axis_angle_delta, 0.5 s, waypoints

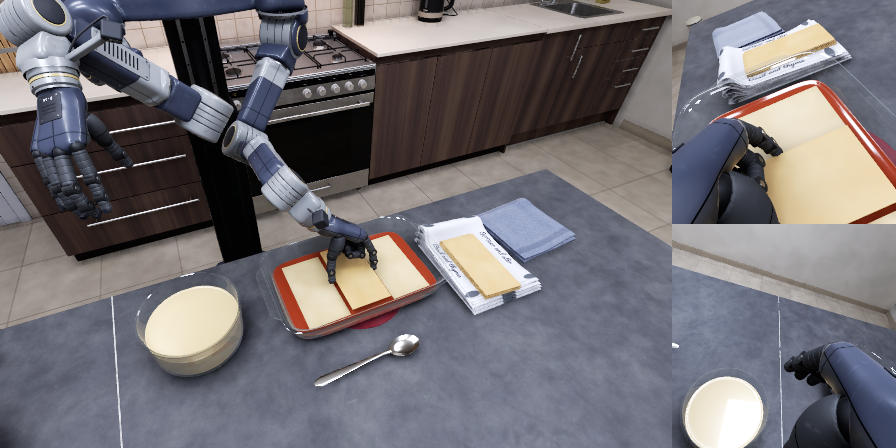R 541 -207 319, 7 25 -97, 95 -31 -1, 96, tips 15 -12 123, 21 106 124, 4 106 125, -13 107 122, -28 104 102. L 614 163 32, 34 -2 -94, 1 -100 3, 57, tips 15 3 124, 15 -95 125, 6 -44 66, -10 -42 59, -22 -41 53. Camera 1108 -93 644, -69 30 -65, 40 92 0

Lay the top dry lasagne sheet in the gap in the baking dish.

right position: 0.0 0.0 0.0; rotation: -0.22 -0.89 -0.40 0.1
left position: 0.0 0.0 -0.1; gripper: 6.6; thumb: 0.0 0.6 0.0; index: 0.0 -0.7 0.0; middle: 0.0 0.0 0.2; ring: 0.0 0.0 0.1; little: 0.0 0.0 0.0
